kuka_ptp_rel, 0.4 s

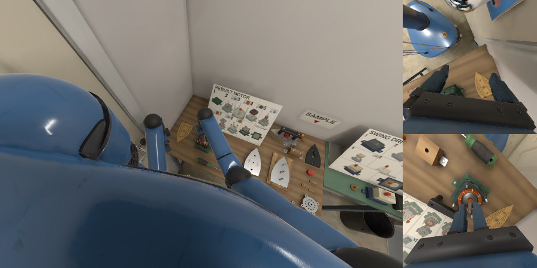R joints -47 29 66 0 -95 0, 443 169 128, 0 0 -100, -73 69 0, 18. L joints 32 -14 125 0 -111 -70, 299 351 157, 1 0 -100, 61 79 0, 94. Torso joints 817. Base. Camera 88 27 903, 41 19 -89, 42 -91 0

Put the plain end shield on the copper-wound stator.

R: PTP_REL {A1 4.80, A2 -8.63, A3 21.34, A4 0.11, A5 -12.50, A6 -1.54}
R: GRIP(45.8)
L: PTP_REL {A1 -0.14, A2 -0.02, A3 0.06, A4 -0.04, A5 -0.03, A6 0.13}
